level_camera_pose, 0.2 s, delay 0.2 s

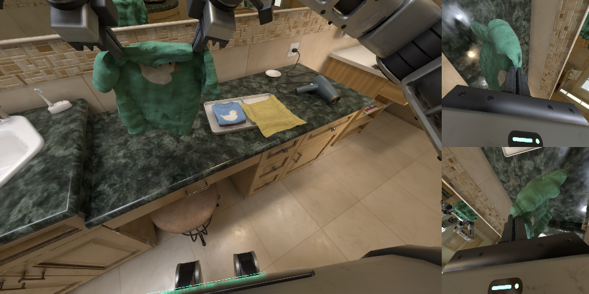R -52 117 410, -43 73 53, 12 63 -77, 3. L -227 116 375, -12 79 61, -6 -62 79, 4. Base. Head -8 50. Camera 520, 0 77 64, 100 0 0
R487529353457573553512563423003 L443529344488579561494438579004 B500500500 E500500

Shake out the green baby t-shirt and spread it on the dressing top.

R487529353457573553512563423001 L443529344488579561494438579000 E500501
